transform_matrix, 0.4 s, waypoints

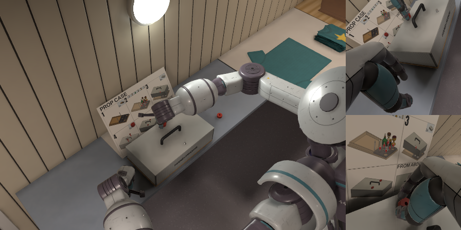R 778 142 935, 0 1 -100, 66 -75 -1, 17, tips 22 38 153, 30 73 154, 6 78 156. L 591 493 969, 1 0 -100, -71 70 -1, 34, tips 21 -31 154, 30 -85 155, 6 -86 155. Base. Camera -3 802 2230, 46 -44 -77, -68 -73 0
right matrix: 0.753 0.658 0.004 0.778 0.658 -0.753 0.014 0.142 0.013 -0.008 -1.000 0.935; gripper: 0.017; thumb: 0.022 0.038 0.153; index: 0.030 0.073 0.154; middle: 0.006 0.078 0.156
left matrix: -0.703 -0.711 0.007 0.591 -0.711 0.703 -0.001 0.493 -0.004 -0.005 -1.000 0.969; gripper: 0.034; thumb: 0.021 -0.031 0.154; index: 0.030 -0.085 0.155; middle: 0.006 -0.086 0.155
base: 0.000 0.000 0.000

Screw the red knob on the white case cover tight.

right matrix: 0.753 0.658 0.004 0.777 0.658 -0.753 0.014 0.142 0.013 -0.008 -1.000 0.936; gripper: 0.002; thumb: 0.022 0.053 0.149; index: 0.030 0.064 0.151; middle: 0.007 0.065 0.151
left matrix: -0.703 -0.711 0.008 0.591 -0.711 0.703 -0.001 0.493 -0.005 -0.007 -1.000 0.970; middle: 0.006 -0.085 0.155
